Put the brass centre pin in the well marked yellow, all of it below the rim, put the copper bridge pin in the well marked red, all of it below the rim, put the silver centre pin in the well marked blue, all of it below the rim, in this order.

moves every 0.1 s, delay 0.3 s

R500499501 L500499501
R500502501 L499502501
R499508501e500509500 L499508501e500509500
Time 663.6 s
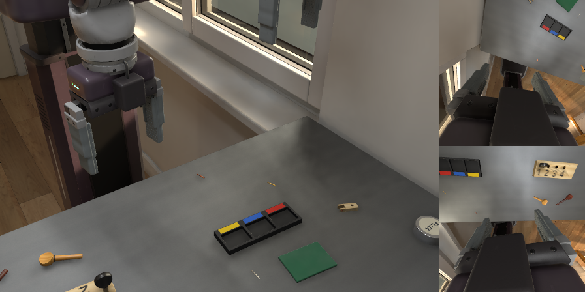C535 R464590375499600501427500431094e445470399 L526567426500600499428500430094e504454463

R499516501e500518500 L499517501e500518500
R499523501e500524499 L500523501e501524499
R500526501e502526498 L500526501e502524497
R500524501e502524498 L500524501e501523498
R500522501e501522499 L500521501e500522500
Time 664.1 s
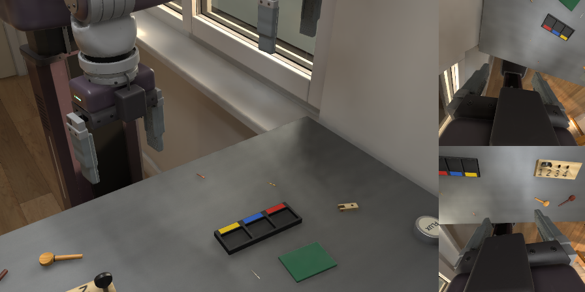C535 R464596375499600501427500431094e445474399 L525572426500600500428500430094e504458463

R499520501e500522500 L499520501e500522500
R499518501e499520501 L499519501e499521501
R500512500e498516503 L499513501e498517503
R500505501
hold
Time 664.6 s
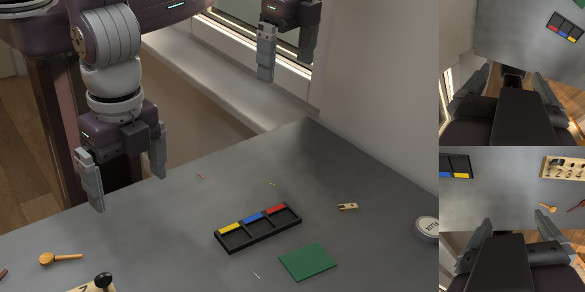C535 R464608375499600501427500431094e445486398 L525585426500600500428500430094e504470462

hold
hold
L500500500
R497498499 L500502499499500500460
R490493495 L499509494498498498460
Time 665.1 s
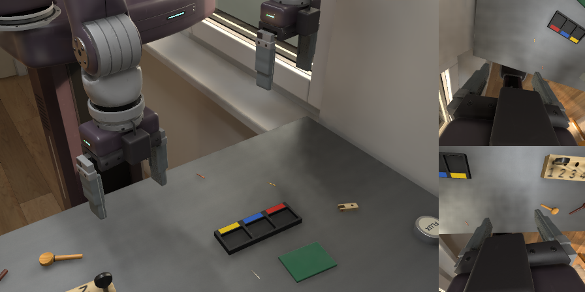C535 R464610375499600501427500431094e445490399 L525587426500600500428500430094e504474463

R482487490 L498518487497496497460
R473481485 L497527478496494495460
R468480483499500500500 L497534474495493494472
R471481484 L497539470494492493500
R478486488 L496539469493492493500
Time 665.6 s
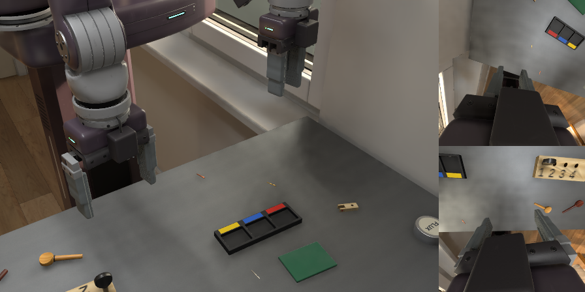C535 R459607372500600501427500431094e441488399 L525592422503600497431500428022e504477460

R488492494 L496536469493492493500
L497532472494493494500
L498527480495495495500
L499520488497497496500
L499510495498498498500
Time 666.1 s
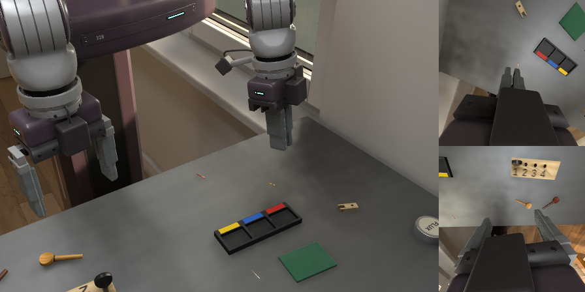C535 R448600366500600500427500431094e432483399 L524612406516598490442501419007e503493445

hold
hold
hold
hold
hold
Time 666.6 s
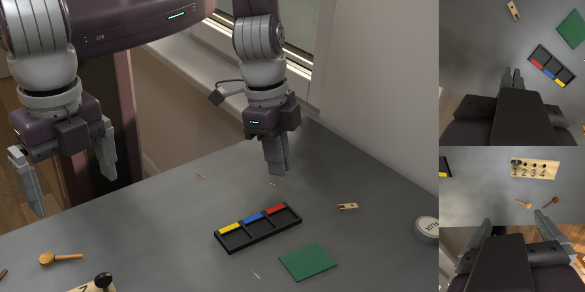C535 R448600366500600500427500431094e432483399 L523619401520597487446500416007e501502441

R500498502 L500499502
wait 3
L500505502
L500510503
L499513503
L499513502
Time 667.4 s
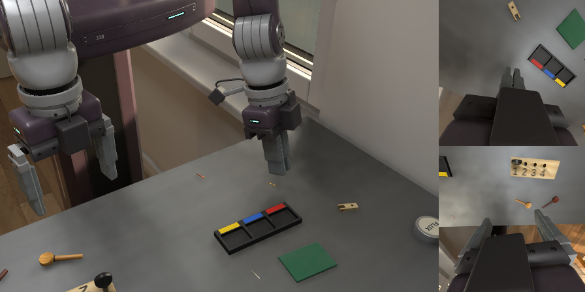C535 R448600366500600500427500431094e432483399 L524619402520597487446500416007e501502441

L499511502
L500508501
L500507502
L500506501
L500503501
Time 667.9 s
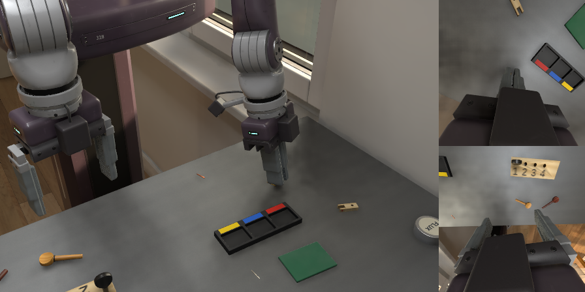C535 R448600366500600500427500431094e432483399 L523625402520597487446500416007e501507440

hold
hold
L500502501
L500503501
hold
L500504501
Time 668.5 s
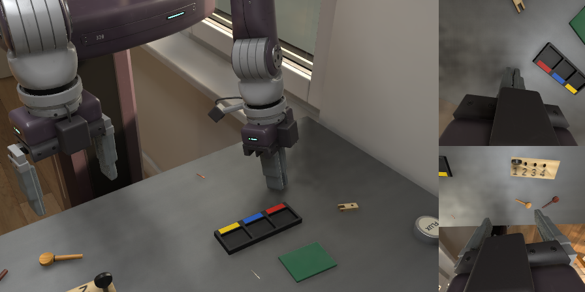C535 R448600366500600500427500431094e432483399 L523627402520597487446500416007e502509440

hold
hold
L500503501
L500502501500501500497
hold
L501501502
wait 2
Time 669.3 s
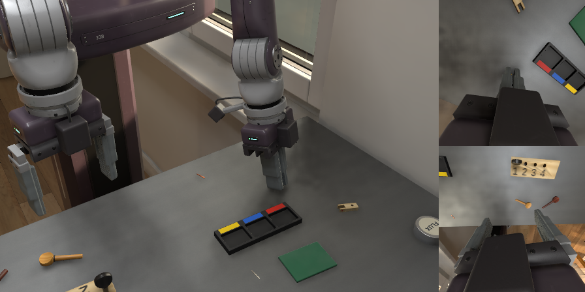C535 R448600366500600500427500431094e432483399 L523627402520597486445500416001e502509440

hold
L500499502
L500496502
L500492501
L500488501
L500488501
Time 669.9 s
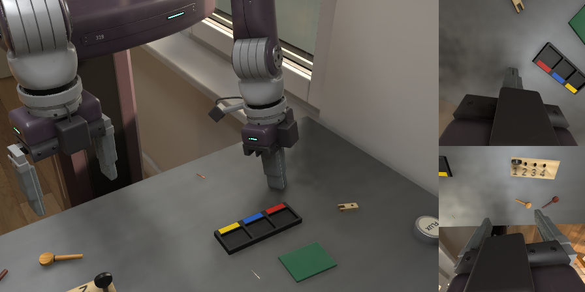C535 R448600366500600500427500431094e432483399 L523627402520597487445500417001e502509440

L500490501
L500494502
L500497501
hold
hold
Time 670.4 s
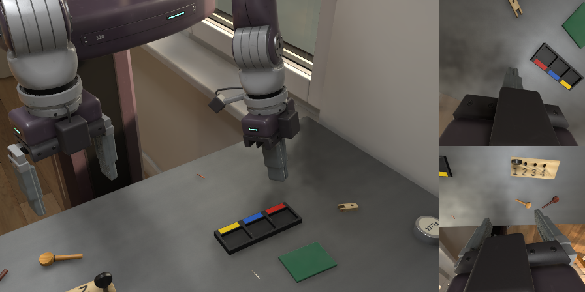C535 R448600366500600500427500431094e432483399 L523623402520597487445500417001e501505441

L498496497500501499500
L495494492499503499500
L492493485499505499500
L490494481498507498500
L488495475498510498500
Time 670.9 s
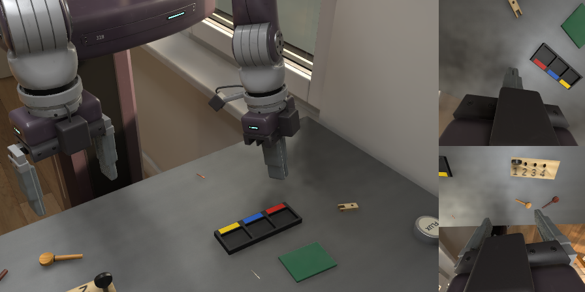C535 R448600366500600500427500431094e432483399 L523622402521597487444500417001e501505441

L485496471498512498500
L483498467497513497500
L481498464496513497500
L482499465496513498500
L484500468496512498500
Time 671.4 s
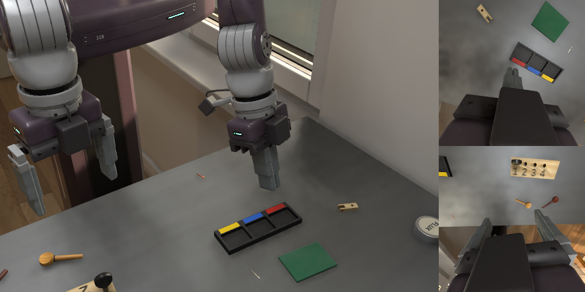C535 R448600366500600500427500431094e432483399 L518619390521596482433501426001e497505437

L486501473497511498500
L488501478497509499500
L491501482497507499500
L494502487498505499500
L496501494499503500500
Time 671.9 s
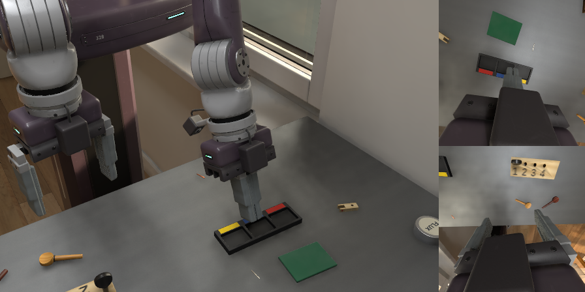C535 R448600366500600500427500431094e432483399 L509619373521594472418501442001e491511432

hold
L500499501
L501499501499500500500
L500499501
hold
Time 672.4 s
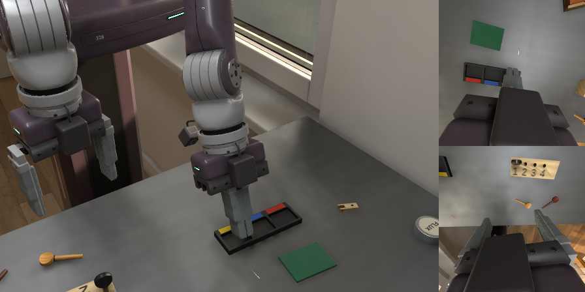C535 R448600366500600500427500431094e432483399 L506620367519593468414500449001e490514430

hold
L499504502
L498510504
L498511504
L499508503
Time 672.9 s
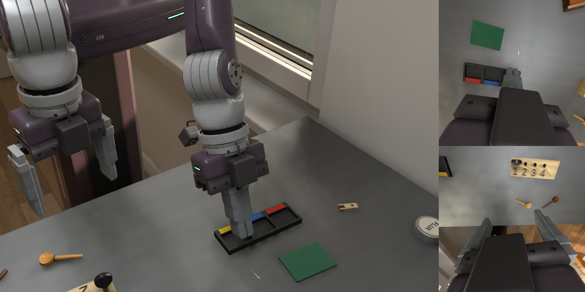C535 R448600366500600500427500431094e432483399 L506620367519593468414500449001e490514430

L500505501
L500503501
L500501501
L500500501500500500507
hold
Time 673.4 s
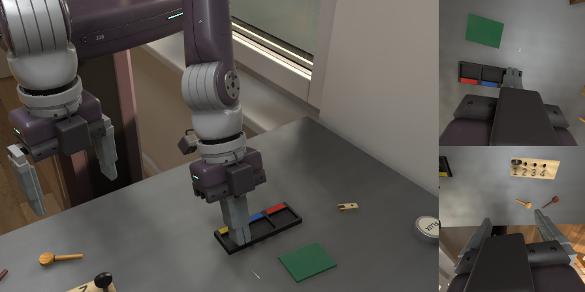C535 R448600366500600500427500431094e432483399 L506625367519593468414500449001e489517429

L500499502
hold
hold
hold
L500489502
L499479504500499500500
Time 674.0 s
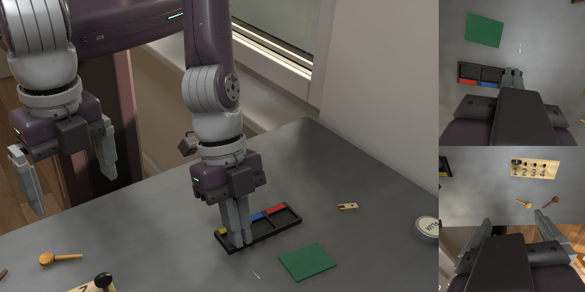C535 R448600366500600500427500431094e432483399 L506625367519593468414500449005e489518429

L495472516501496501500
L490474530503492501533
L486480542504489502500
L484489549504487503489
L483497553505487503500
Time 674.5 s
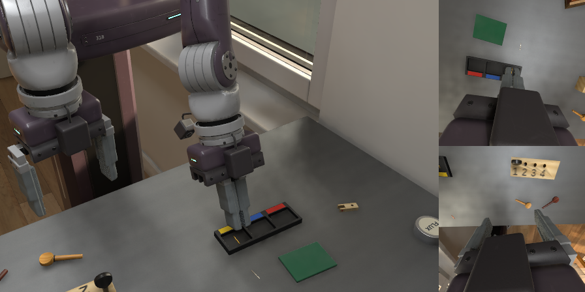C535 R448600366500600500427500431094e432483399 L504617371519593469416500446006e489511432

L484503553505487503500
L485510550504487504500e492494513
L487515544504489504500e493500507
L490519532503492503500
L494520520502495501500
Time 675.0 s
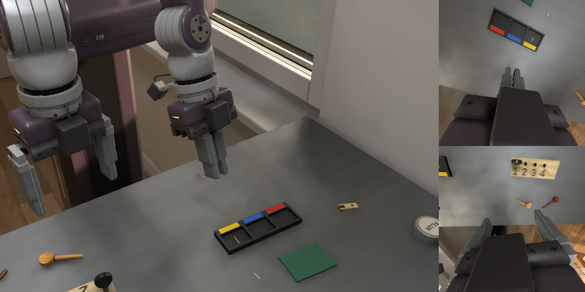C535 R448600366500600500427500431094e432483399 L496614395521596480430500429007e483500442

L497513510
hold
hold
hold
L498505504
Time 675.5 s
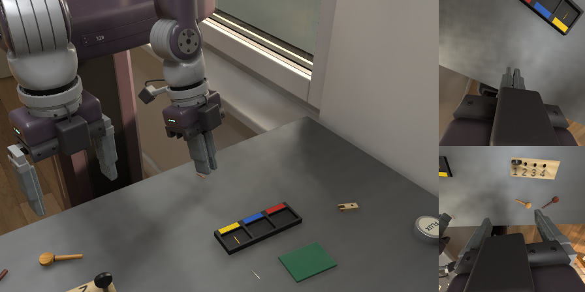C535 R448600366500600500427500431094e432483399 L492622407519597485438500422007e481503444

L497510506
L497511505
L499508502
L500506501
L500505501
L500503501
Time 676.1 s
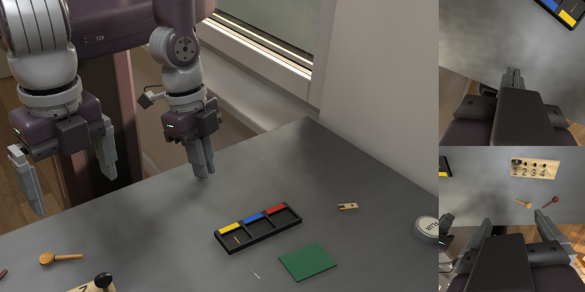C535 R448600366500600500427500431094e432483399 L491626408519597485438500422007e480506445

hold
hold
hold
L500502501500500500497
hold
hold
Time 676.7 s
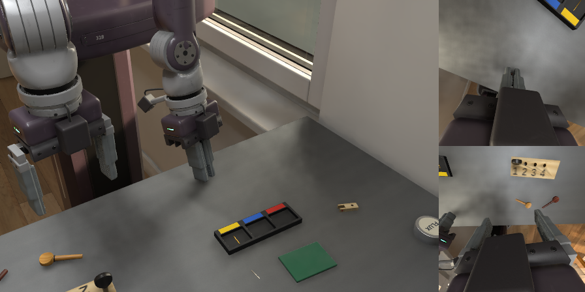C535 R448600366500600500427500431094e432483399 L491627408519597485438500422007e480508444

hold
hold
L500502502500500500496
hold
hold
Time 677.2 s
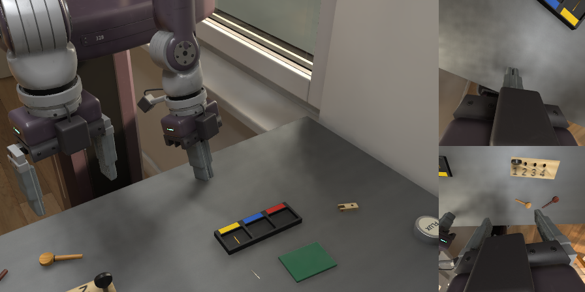C535 R448600366500600500427500431094e432483399 L491627408519597485438500422001e480508444

L501503503
hold
hold
L500499501
hold
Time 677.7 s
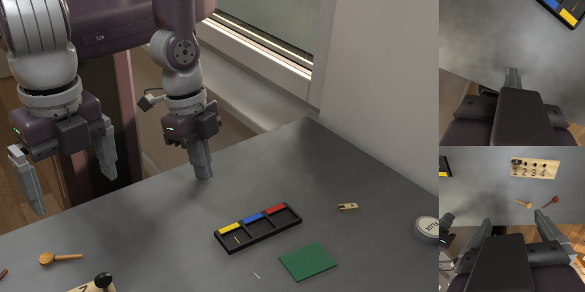C535 R448600366500600500427500431094e432483399 L491627408519597485438500422000e480508445

hold
hold
hold
hold
L500499502499500500510
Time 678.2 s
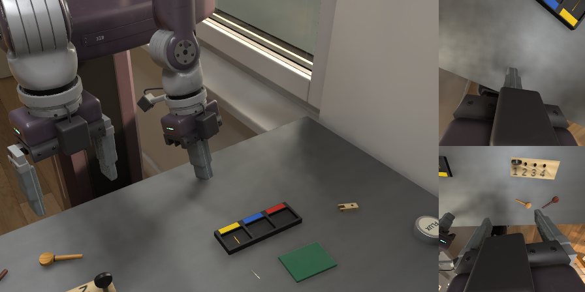C535 R448600366500600500427500431094e432483399 L491627407519597485438500422000e480507444

L500497502499499500507
L501494502
L501491501500500500533
L501491500
L501492499
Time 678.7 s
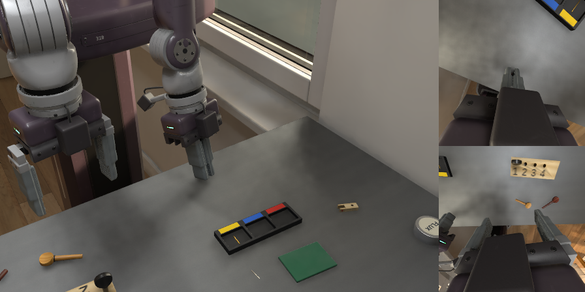C535 R448600366500600500427500431094e432483399 L491626408519597484438500421004e480507445

L501495501500500500470
L501497501
hold
hold
hold
